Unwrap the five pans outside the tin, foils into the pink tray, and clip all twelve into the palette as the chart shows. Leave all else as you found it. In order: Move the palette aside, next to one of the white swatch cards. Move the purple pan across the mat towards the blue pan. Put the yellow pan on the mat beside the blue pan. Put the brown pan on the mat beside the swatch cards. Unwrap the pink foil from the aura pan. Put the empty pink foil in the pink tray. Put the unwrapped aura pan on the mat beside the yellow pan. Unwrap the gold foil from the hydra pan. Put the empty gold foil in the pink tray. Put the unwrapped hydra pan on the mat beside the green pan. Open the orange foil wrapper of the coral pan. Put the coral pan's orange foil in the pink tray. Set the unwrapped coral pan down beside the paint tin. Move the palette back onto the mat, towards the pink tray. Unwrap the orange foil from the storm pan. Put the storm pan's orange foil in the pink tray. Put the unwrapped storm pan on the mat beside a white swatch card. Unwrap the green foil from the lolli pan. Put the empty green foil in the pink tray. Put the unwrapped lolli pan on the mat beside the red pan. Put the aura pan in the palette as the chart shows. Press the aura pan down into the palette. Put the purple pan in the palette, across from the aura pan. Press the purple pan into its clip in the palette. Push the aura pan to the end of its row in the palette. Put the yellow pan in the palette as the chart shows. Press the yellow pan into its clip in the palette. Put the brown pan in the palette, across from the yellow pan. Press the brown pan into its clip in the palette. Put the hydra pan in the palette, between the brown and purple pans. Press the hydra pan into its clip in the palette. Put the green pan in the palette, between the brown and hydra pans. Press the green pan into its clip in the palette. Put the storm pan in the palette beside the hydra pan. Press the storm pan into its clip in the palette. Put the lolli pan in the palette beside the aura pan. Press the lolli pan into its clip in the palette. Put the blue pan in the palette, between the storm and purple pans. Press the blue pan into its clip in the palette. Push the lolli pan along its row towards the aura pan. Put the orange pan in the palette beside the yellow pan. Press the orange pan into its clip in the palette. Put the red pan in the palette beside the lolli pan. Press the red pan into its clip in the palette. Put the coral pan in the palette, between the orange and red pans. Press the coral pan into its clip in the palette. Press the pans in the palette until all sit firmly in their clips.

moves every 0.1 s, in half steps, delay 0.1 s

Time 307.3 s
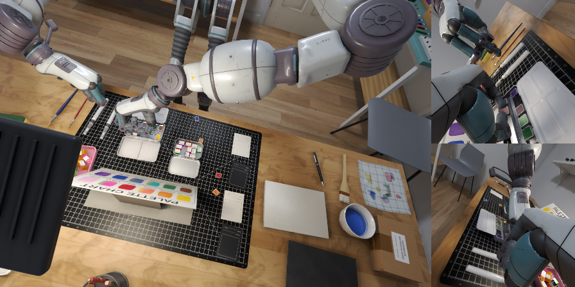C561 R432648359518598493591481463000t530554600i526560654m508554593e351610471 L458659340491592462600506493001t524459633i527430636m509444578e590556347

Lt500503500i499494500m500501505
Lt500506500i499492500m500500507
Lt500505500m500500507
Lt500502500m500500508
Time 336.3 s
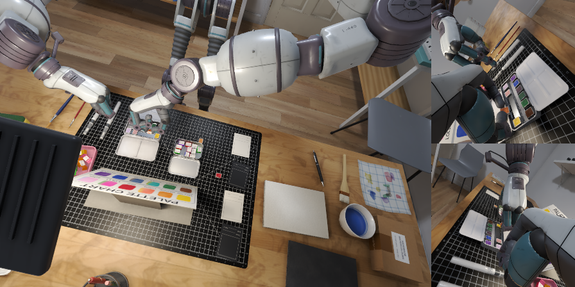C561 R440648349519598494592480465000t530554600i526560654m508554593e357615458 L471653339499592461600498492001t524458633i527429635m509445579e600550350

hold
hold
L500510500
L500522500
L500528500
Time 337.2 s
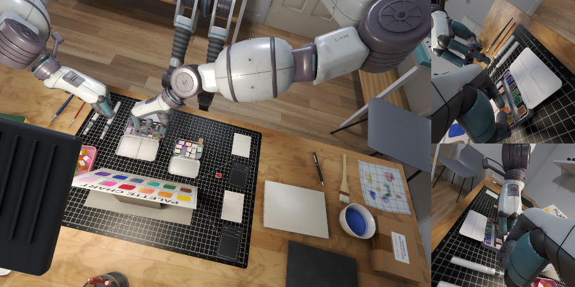C561 R440648349519598494592480465000t530554600i526560654m508554593e357615458 L471658339499592461600498492001t524458633i527429635m509445579e599554350

hold
hold
Lt500498499i500502499
Lt500501500i500499500
hold
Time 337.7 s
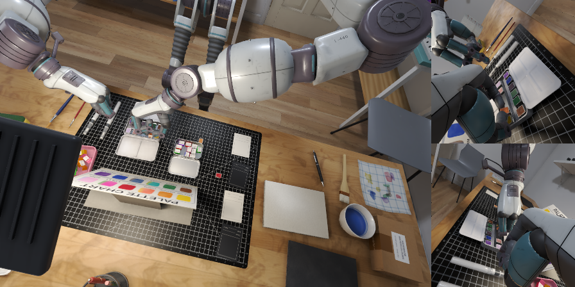C561 R440648349519598494592480465000t530554600i526560654m508554593e357615458 L471659339498592461600498492001t524458633i527429635m509445579e599555350

Lt500501500
Lt500503500i499495500m500501505
Lt500506500i499492500m500500507
Lt500504500m500500507
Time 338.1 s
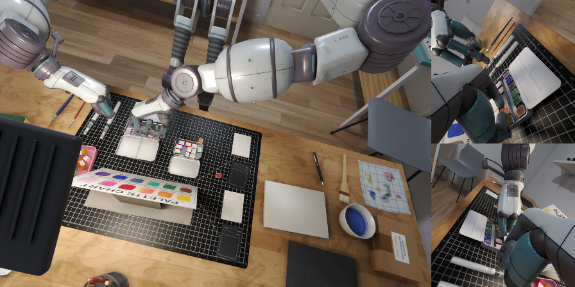C561 R440648349519598494592480465000t530554600i526560654m508554593e357615458 L471659339498592461600498492004t524460633i527426635m509445581e599555350

Lt500502500m500500508
Lm500500507
Lm500500505
L500486500502496499500
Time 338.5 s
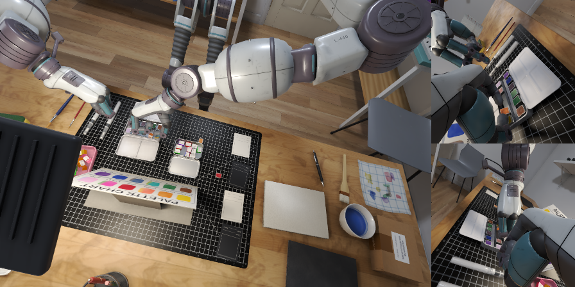C561 R440648349519598494592480465000t530554600i526560654m508554593e357615458 L471659339498592461600498492010t524463633i526421635m509445591e599555350

L502468499504490500500m500500501e502478499
L512464493505480502500e516484505
L528476485507474505500
R514500497500502500500 L544488476508468507500
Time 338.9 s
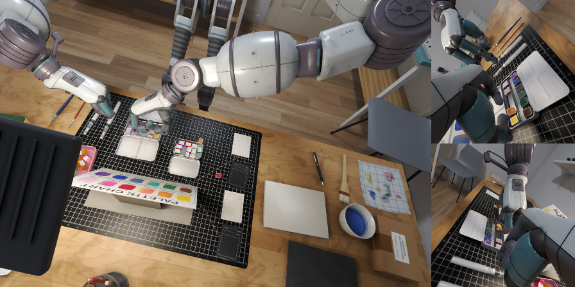C561 R439648349519598494592480465000t530554600i526560654m508554593e357615458 L472653338502593464600499502010t524463633i526421635m509445592e601552351

R532500492500504500500 L553492473508464510500
R551502485500506500500 L557496471508462510500
R566502479500508500500 L559498470509462511500e559524536
R580502476499510498500 L556498469509462511500
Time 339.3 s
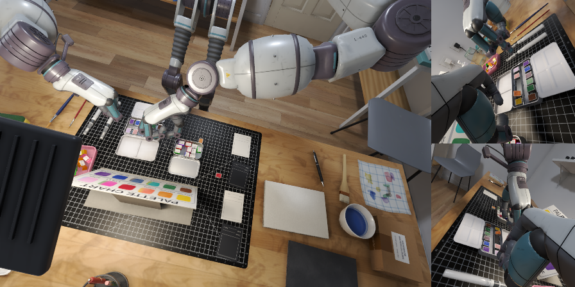C561 R447648347519598493591480463000t530554600i526560654m508554593e359617456 L483652333504596471596504527010t524463633i526421635m509445592e612557357

R590502473499510498500 L557496471508462510500
R586508478500510500500 L558498473509464509500
R573512480 L557496471509464509500
R553518484498504501500 L557496471508462510500e540508531
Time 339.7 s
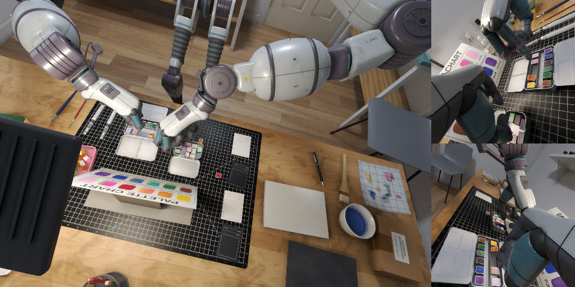C561 R464649341518598492588480456000t530554600i526560654m508554593e368624447 L495651327504598479585508552010t524463633i526421635m509445592e623561364

R535520490 L557496471508462510500
R518514495 L557498471508462510500
R506506499499500498500 L557498471508462510500
L557496471508462510500
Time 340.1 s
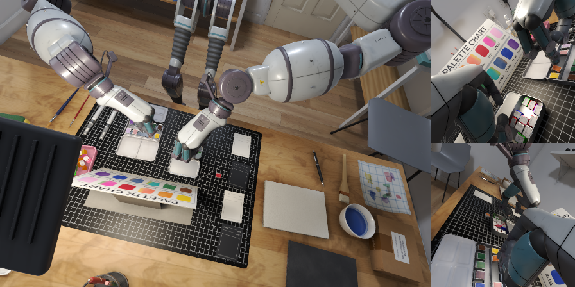C561 R471652339518598492587480455000t530554600i526560654m508554593e373627443 L506650321501599485567510574010t524463633i526421635m509445592e631563371

L557496471509464511500e528496526
L557496471510464510500
L557496471509462509500
L558498473509462509500
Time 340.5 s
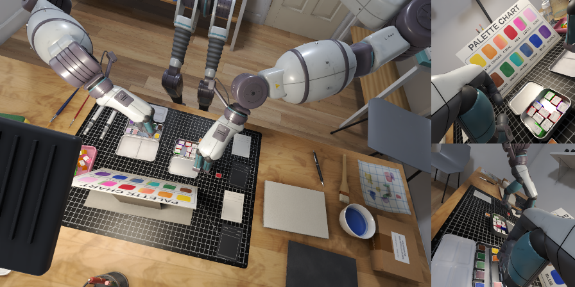C561 R471652340519598491587480455000t530554600i526560654m508554593e373627444 L518650315497600492544508589010t524463633i526421635m509445592e637563376

L558498473508462510500
L552496474507466508500
L545498478506470506500e514494513
L534498483505478504500
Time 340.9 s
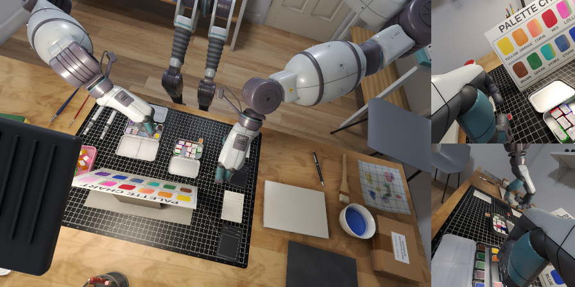C561 R471652340519598491587480455000t530554600i526560654m508554593e373627444 L529649310492600497520505598010t524463633i526421635m509445592e642563381

L525498486505484504500
L512500493
L505500497500496500500
hold
